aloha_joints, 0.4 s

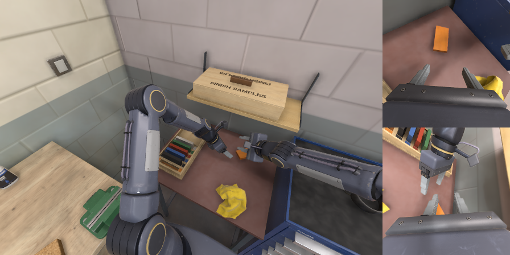R joints 3 46 29 101 -72 5 -40, 561 60 216, 48 63 -62, 68 18 71, 40. L joints 12 47 8 94 26 23 -76, 577 122 107, 33 -53 -78, -71 -69 17, 81. Torso joints 579. Base. Camera 46 40 776, 62 34 -70, 48 -88 0
[0.205, 0.825, 0.144, 1.644, 0.446, 0.395, -1.318, 0.73, 0.052, 0.802, 0.510, 1.769, -1.261, 0.085, -0.705, 0.36, 0.579, 0.000, 0.000, 0.000]

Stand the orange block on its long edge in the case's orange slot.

[0.130, 1.032, 0.207, 1.452, 0.440, 0.199, -1.354, 0.73, 0.164, 0.755, 0.711, 1.850, -1.306, 0.202, -0.885, 0.36, 0.580, 0.000, 0.000, 0.000]
